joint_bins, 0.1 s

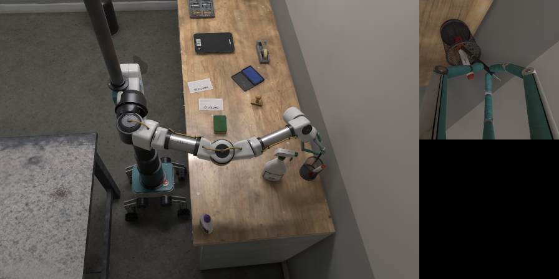R joints 85 23 -70 44 -133 66 -160, 905 -257 1200, 64 -22 -74, 77 12 63, 13, tips 0 -20 199, 9 2 197, -8 3 197. Torso joints 529. Base. Camera 240 -892 2523, 8 48 -87, 100 -9 5

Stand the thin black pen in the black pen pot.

126 128 127 128 127 125 130 0 128 128 128 128 128 128 128 128 128 128 128 128 128
